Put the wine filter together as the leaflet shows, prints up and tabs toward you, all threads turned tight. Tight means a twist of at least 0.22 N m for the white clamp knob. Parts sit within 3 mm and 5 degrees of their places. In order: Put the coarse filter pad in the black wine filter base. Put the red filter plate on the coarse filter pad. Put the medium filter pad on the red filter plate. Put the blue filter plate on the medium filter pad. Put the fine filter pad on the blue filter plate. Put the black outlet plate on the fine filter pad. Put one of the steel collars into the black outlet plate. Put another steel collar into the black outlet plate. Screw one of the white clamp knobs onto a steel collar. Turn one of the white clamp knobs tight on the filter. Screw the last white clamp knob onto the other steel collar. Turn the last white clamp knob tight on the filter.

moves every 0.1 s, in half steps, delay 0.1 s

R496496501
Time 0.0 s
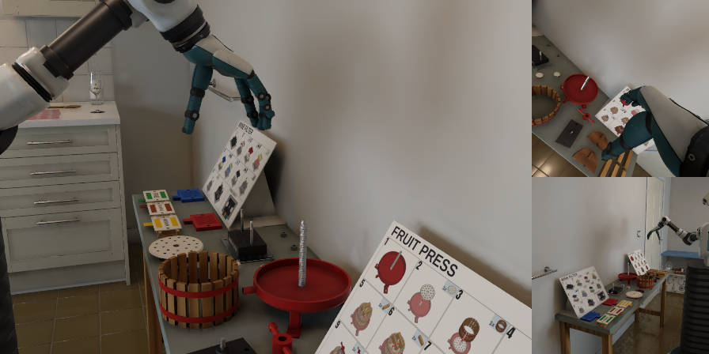C516 R484537446500600500588500548096t515488623i521606624m504606625r487607622l472604602e398532424

B501503502
B504510509
B507520518
R498494513 B510531527
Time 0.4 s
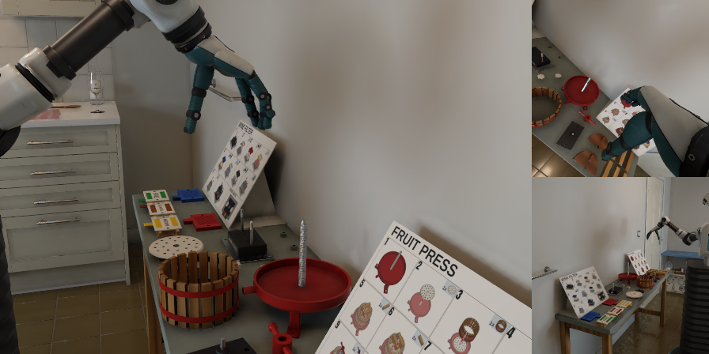C516 R485537453500600501587500550096t515488623i521606624m504606625r487607622l472604602e399532430

B513541535
B516550542
B518556548
B519562553
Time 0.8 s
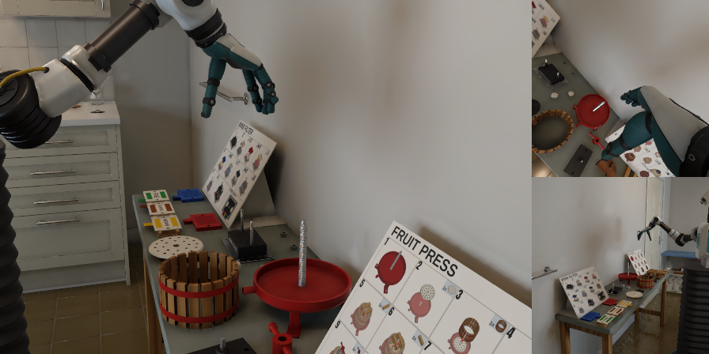C516 R487536488500600500581500558096t515488623i521606624m504606625r487607622l472604602e403532451

B520566557
B520568558
B521568558
B520565556
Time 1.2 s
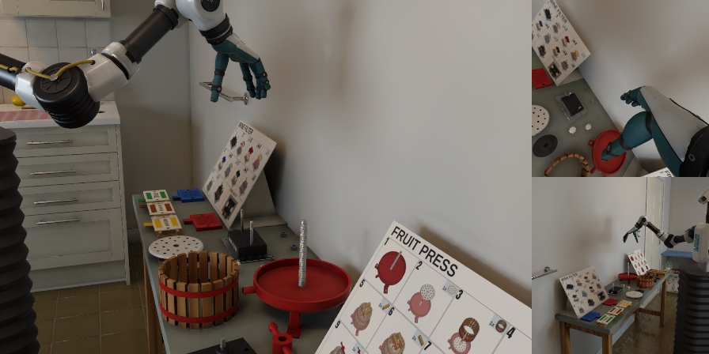C516 R481537552500600500569500572096t515488623i521606624m504606625r487607622l472604602e405532505

B519562554
B517557549
B516551544
B513542536
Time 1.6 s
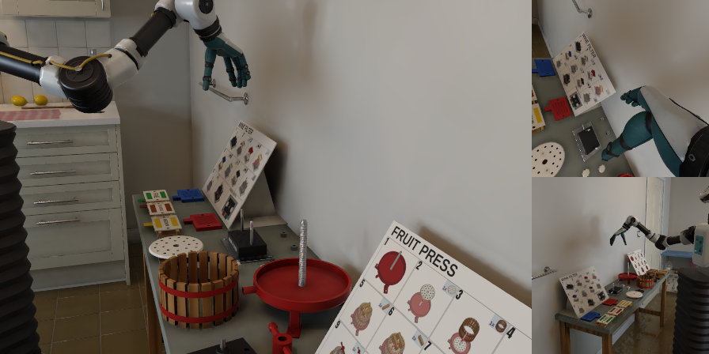C516 R470537595500600500559500580096t515488623i521606624m504606625r487607622l472604602e401532534

B511533528
B508523520
B504512511
hold
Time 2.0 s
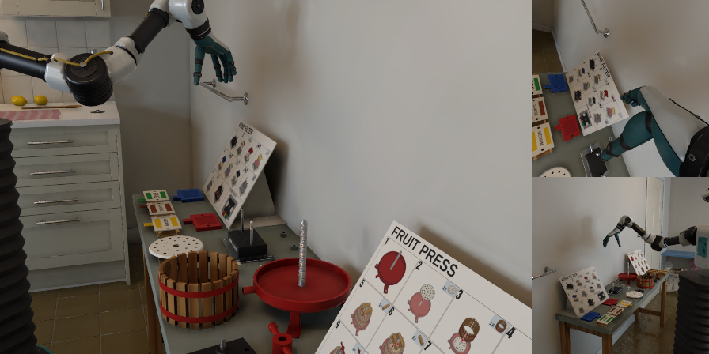C516 R461537621500600500553500585096t515488623i521606624m504606625r487607622l472604602e396532558

hold
hold
hold
hold
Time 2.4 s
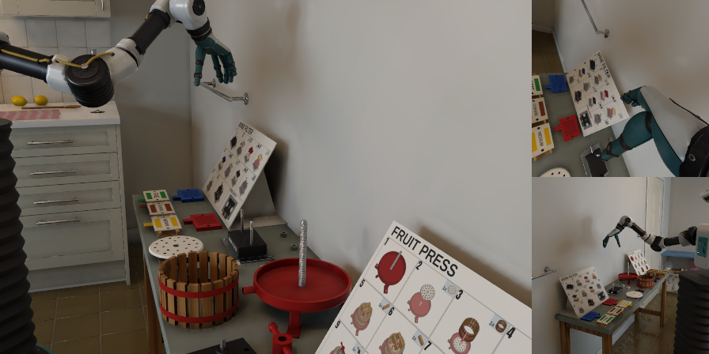C516 R461537619500600500553500585096t515488623i521606624m504606625r487607622l472604602e396532558

hold
hold
hold
hold
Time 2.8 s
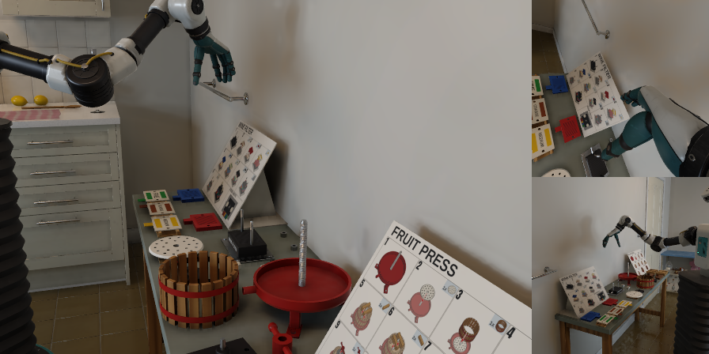C516 R461537620500600500553500585096t515488623i521606624m504606625r487607622l472604602e396532558

hold
R496494501e502506508
Re505514513
Re506524521
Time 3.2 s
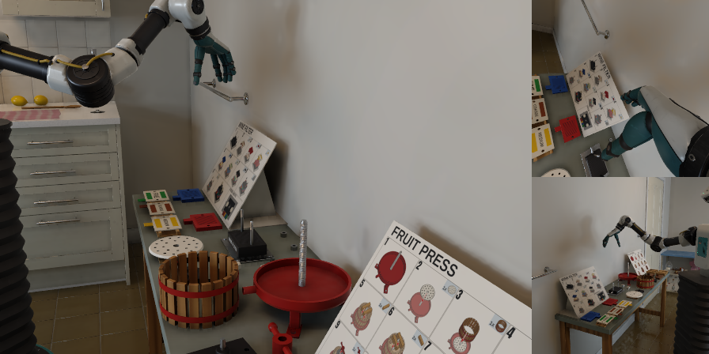C516 R461537620500600500553500585096t515488623i521606624m504606625r487607622l472604602e396533560

R496494499e508528527
Re511530533
Re510530537
R496494501e510530539
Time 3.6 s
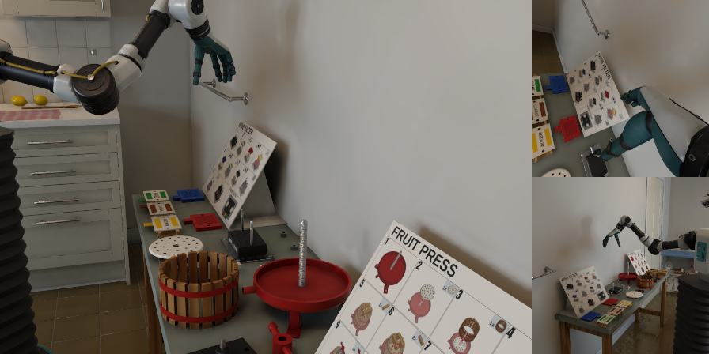C516 R461537620500600500553500585096t515488623i521606624m504606625r487607622l472604602e398537564

Re510528537
R496496501e509524535
Re508518531
R498496498e507514523
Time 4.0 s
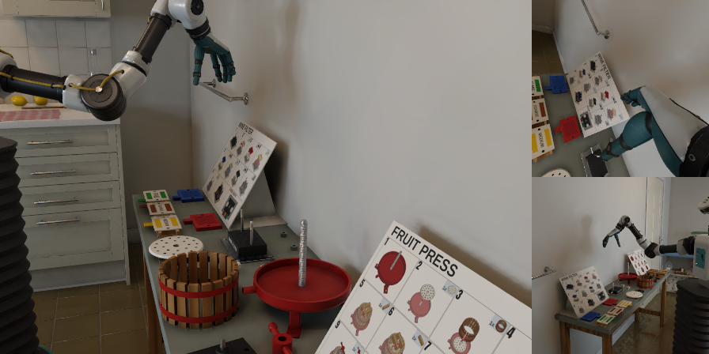C516 R461537620500600500553500585096t515488623i521606624m504606625r487607622l472604602e400544573

Re503510516
hold
hold
hold
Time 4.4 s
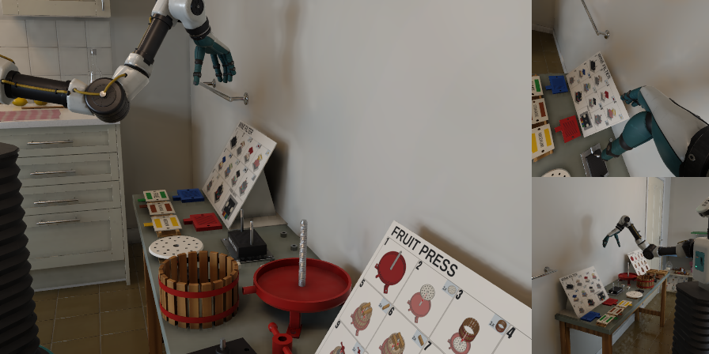C516 R461536620500600500553500585096t515488623i521606624m504606625r487607622l472604602e400545575

hold
hold
R493498518500502500500t500502501i500498501m500498500r500498500l500498501
R489500537500504500500t500505501i500495501m500495500r500495500l500497502
R481510557500506500500t500504501
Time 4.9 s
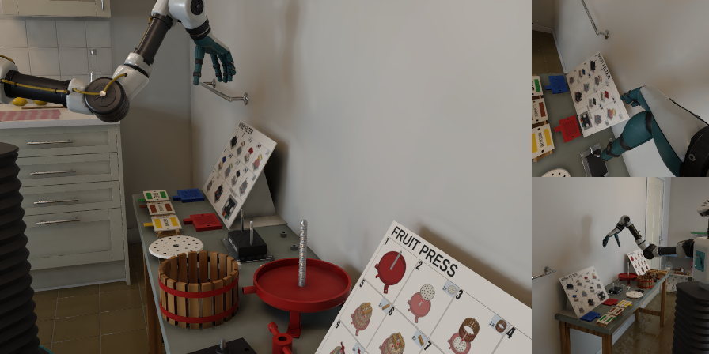C516 R461537621500600500553500584096t515488623i521605624m504606625r487606622l472604603e400546576

R474524564500510500500t500504501i500498501m500499500r500497500l500498501
R467548560500512498500t500501500m500499500
R459570549500514498500m500499500
R455584540500516500500i500499500
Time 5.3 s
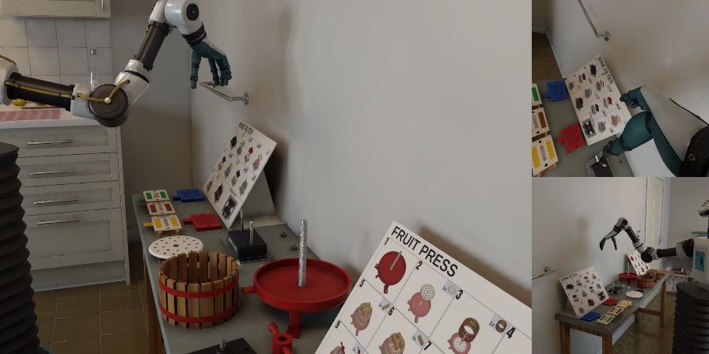C516 R457542633500600500559500581094t515493624i521602626m504602625r488602622l472601604e399552584

R452590536500518502500
R452592534500520500500
R452594534500520500500
R452592536500520500500
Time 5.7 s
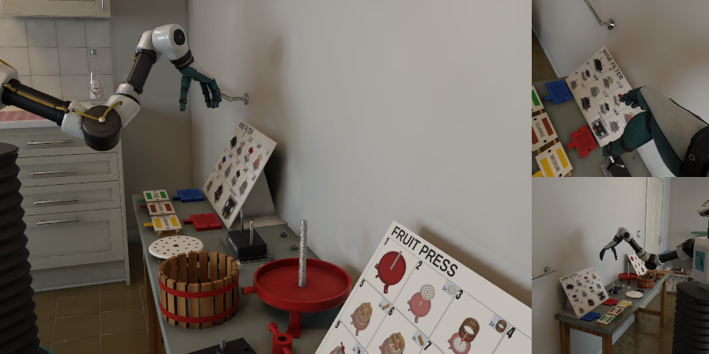C516 R448560640500600500568500573093t515493624i521600626m504601625r488602622l472601604e394566578

R454592536500520500500
R453594532500522500500
R453594528500522500500
R454594524500522500500
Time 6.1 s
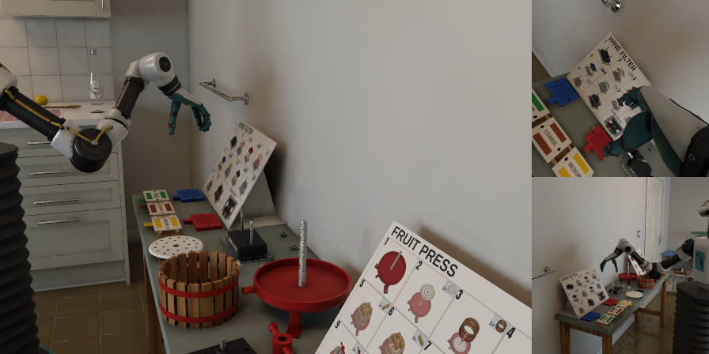C516 R439580647500600500578500562093t515493624i521601626m504601625r488602622l472601604e384581581

R455596517500520500500
R454598513498520500500
R453598511500520500500
R454598513500520500500
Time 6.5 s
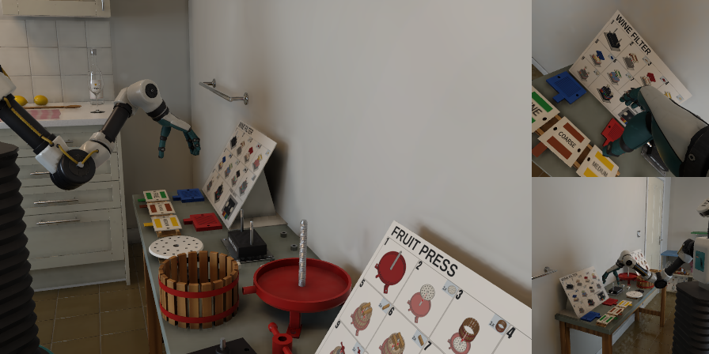C516 R430600651500600500587500550093t515493624i521601626m504601625r488602622l472601604e369596586

R455598511500518500500
R456598513500516500500
R457594511500516498500
R461584510500514498500
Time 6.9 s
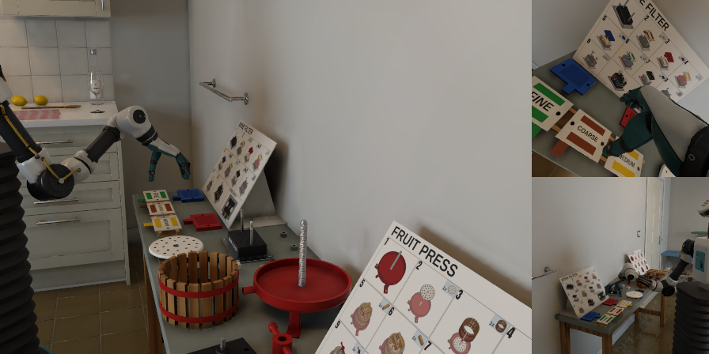C516 R422620654500600500592500538093t515493624i521601626m504601625r488602622l472601604e352605589

R469570506500510500500
R478556504500506500500
R486542503
R492522502
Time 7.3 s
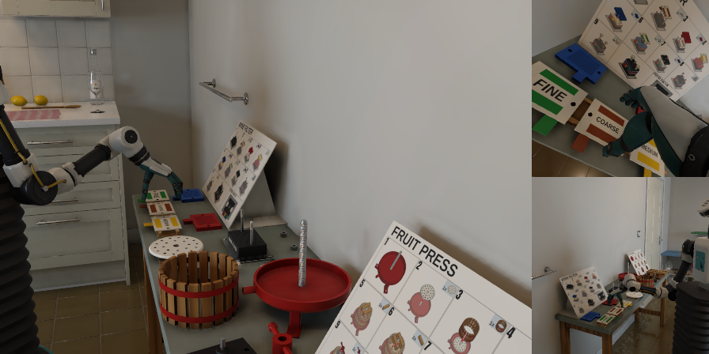C516 R415637656500600500595500531093t515493624i521601626m504601625r488602622l472601604e340609590

hold
hold
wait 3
R498494500
R496492501
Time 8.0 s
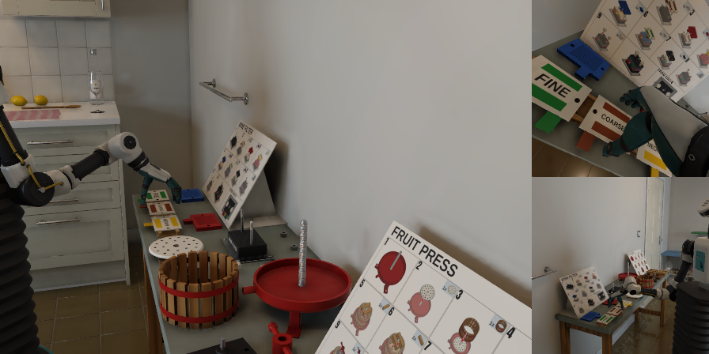C516 R415639656500600500595500531093t515493624i521601626m504601625r488602622l472601604e339609590

hold
hold
hold
R500506498500502500500
R500514498
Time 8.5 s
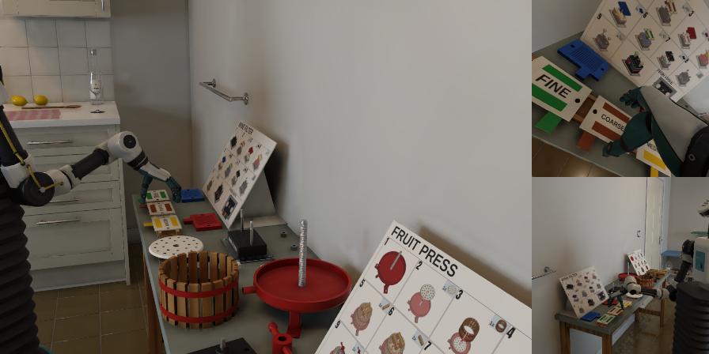C516 R414638656500600500595500531093t515493624i521601626m504601625r488602622l472601604e339609590

R500520498
R500520500
R500518500
R498514500
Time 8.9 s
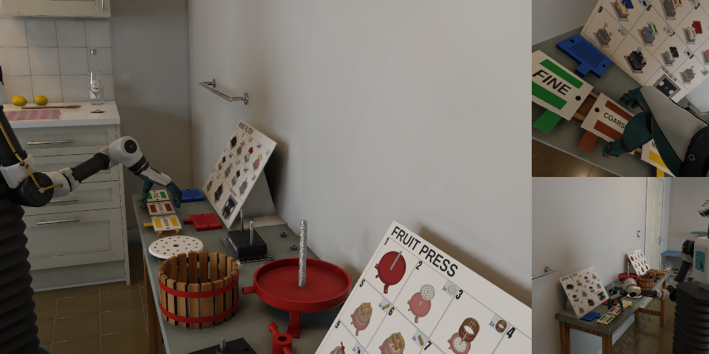C516 R415643656500600500595500530093t515493624i521601626m504601625r488602622l472601604e339609589

hold
hold
hold
Rt500507500i500494500m500494500r500494500
R498498498t500512500i500488500m500488500r500488500l500495503
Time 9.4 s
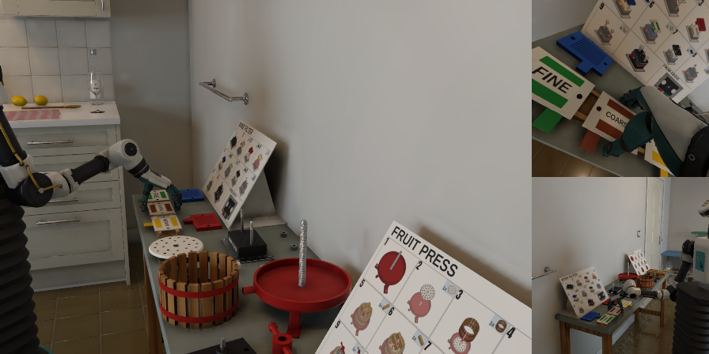C516 R415645656500600500595500530092t515493624i521600626m504601625r488601622l472601604e338609589

Rm500488500r500489500
Rt500505501i500499500m500499500r500495500l501492504
Rt500510501i500500501m500502500r500499500
Rt500514501i500498501m500501500
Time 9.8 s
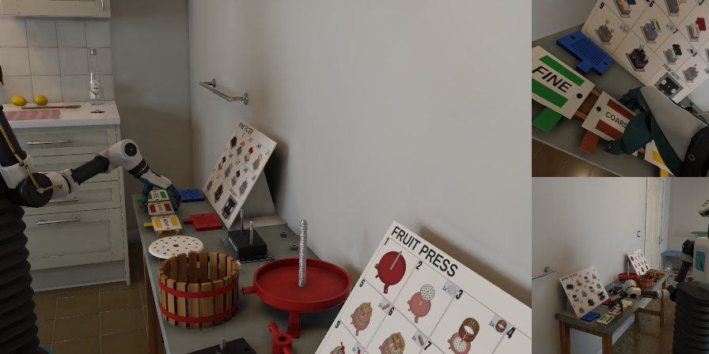C516 R415645656500600500595500530078t516501625i521593626m504594625r487592622l473592608e338609589

R498494500t499512501i500495501m500498500
R500484500i500493500m500496500
R504472497t499510500l499501500
R514460491
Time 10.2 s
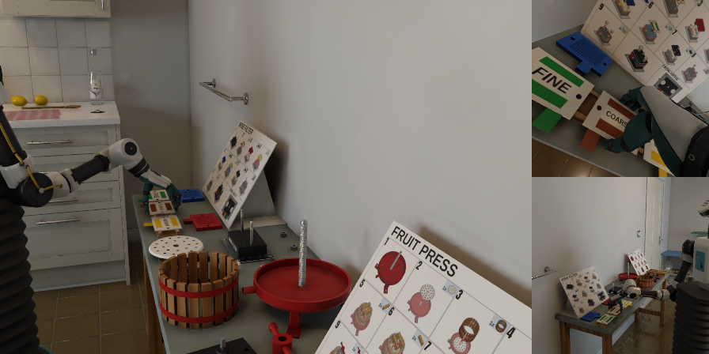C516 R415643656500600500595500530076t515502625i521593626m504594625r487593621l473590609e339609589

R529454482
R549450470i500495501
R565454460
R578454454
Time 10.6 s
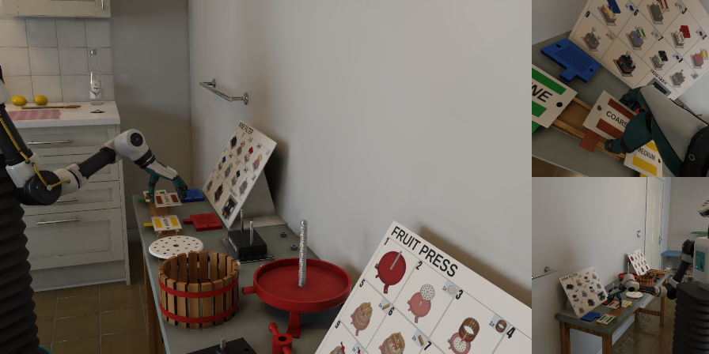C516 R423635651500600500595500530076t515502625i521593626m504593625r487593621l472591609e346608586

R583454448
R583454444
R582458441
R579462435
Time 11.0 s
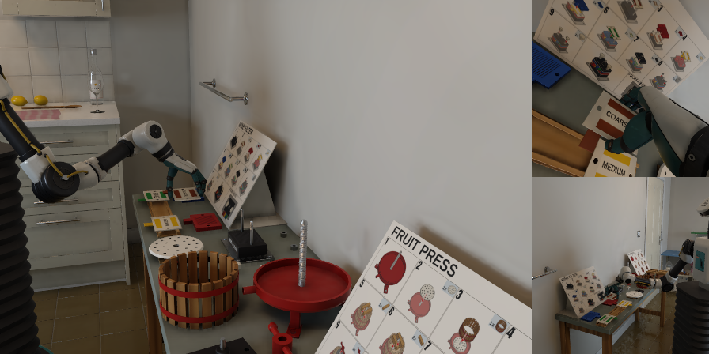C516 R440627641500600500595500530076t515502625i521593626m504593625r487593621l472591609e362601577

R575468428
R574472422
R572474422
R570476423
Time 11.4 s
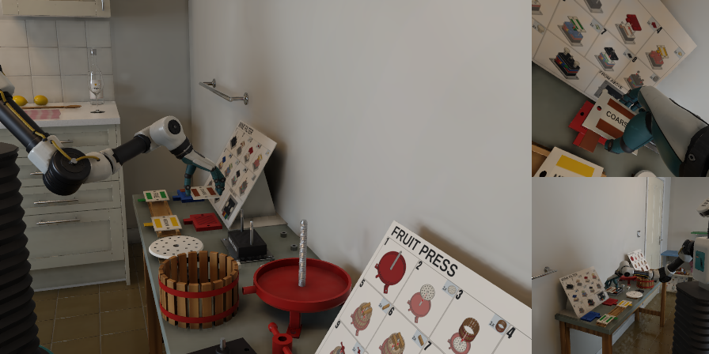C516 R457621624500600500595500530076t515502625i521593626m504593625r487593621l472591609e378586560

R570476423
R572476420
R572476420
R567480417
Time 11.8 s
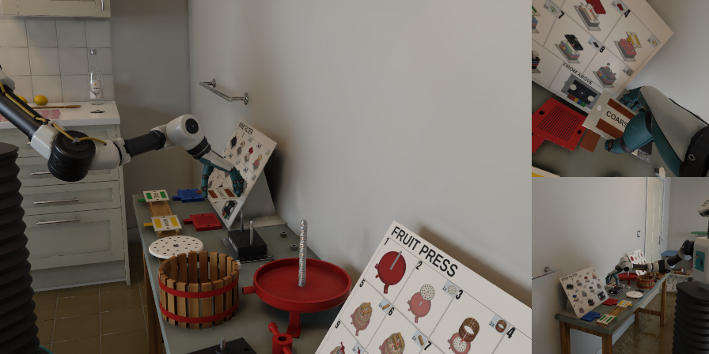C516 R472617608500600500595500530076t515502625i521593626m504593625r487593621l472591609e385573551

R560486414
R553496408
R543504408
R534508416
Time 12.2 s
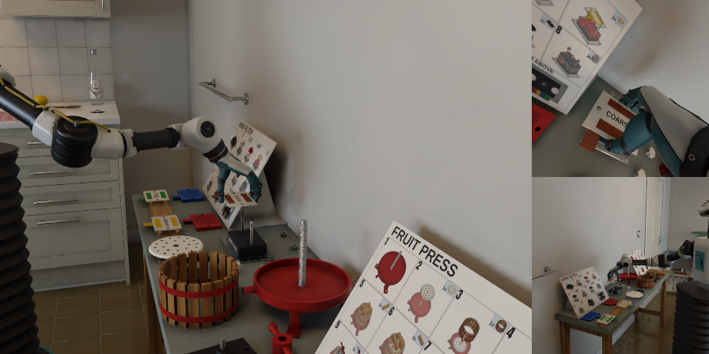C516 R483616593500600500595500530076t515502625i521593626m504593625r487593621l472591609e387566547

R525508430
R518510445
R511510463
R502506481
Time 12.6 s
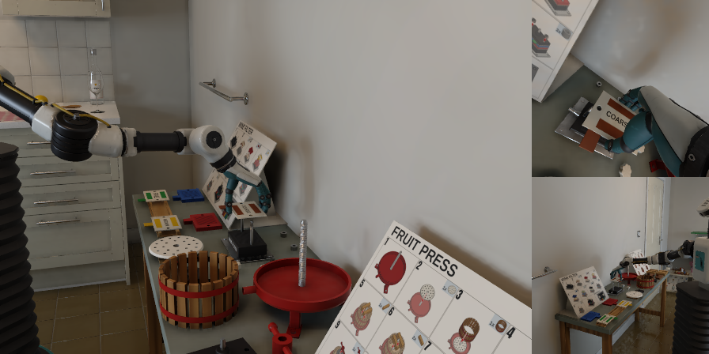C516 R489619579500600500595500530076t515502625i521593626m504593625r487593621l472591609e389562545

R497502495
hold
hold
hold
hold
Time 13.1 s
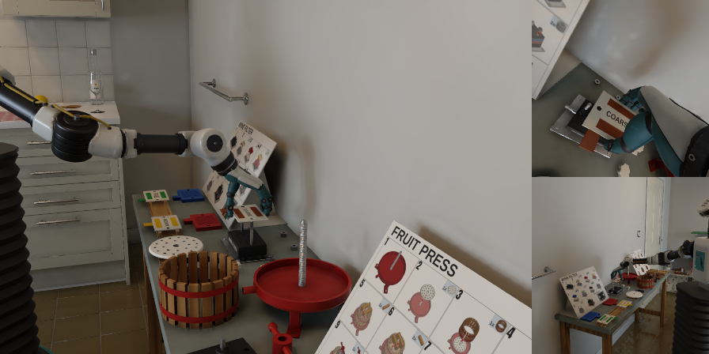C516 R489620578500600500595500530076t515502625i521593626m504593625r487593621l472591609e389562546

hold
R494494501
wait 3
R493500516500498500500
R491504528500498502500
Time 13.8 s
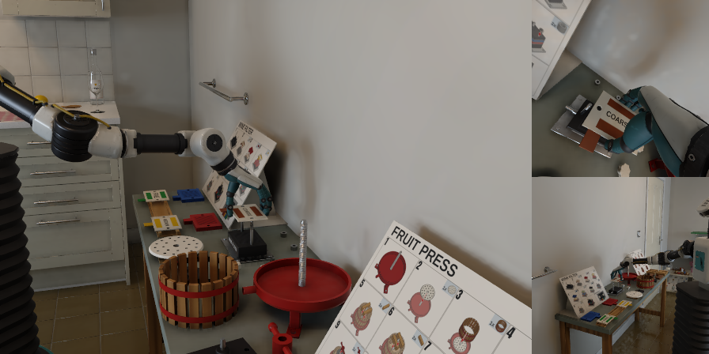C516 R489620578500600500595500530076t515502625i521593626m504593625r487593621l472591609e389562545

R493504526500498502500
R494502511
R496502501
R496502499
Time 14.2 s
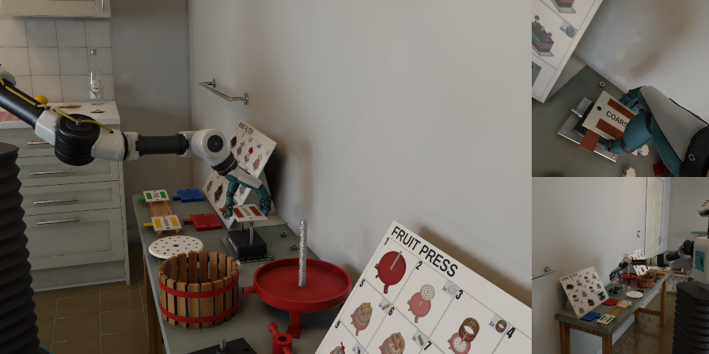C516 R488621582499600500595501531076t515502625i521593626m504593625r487593621l472591609e389565549

R496502499
R496502499
R496504499
R496504501
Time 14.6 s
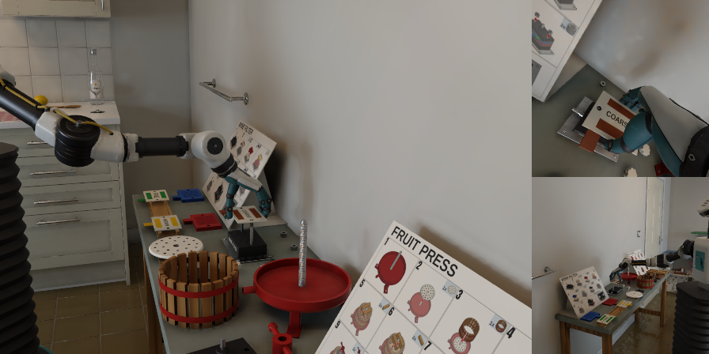C516 R488623582499600500595501531076t515502625i521593626m504593625r487593621l472591609e388566550

hold
hold
hold
R496504499t501513500i499493500
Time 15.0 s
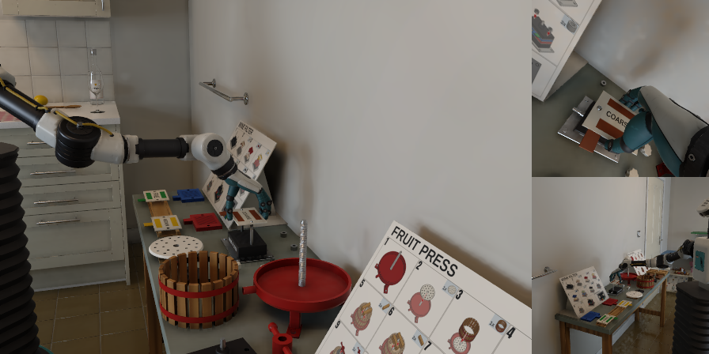C516 R488624582499600500595501531076t515502625i521593626m504593625r487593621l472591609e388567550

R496512499t501515500i499492500m500496500r501497500
R496522501t501516500i499491500m500495500l500499500
R496528501t500516500
R496536501
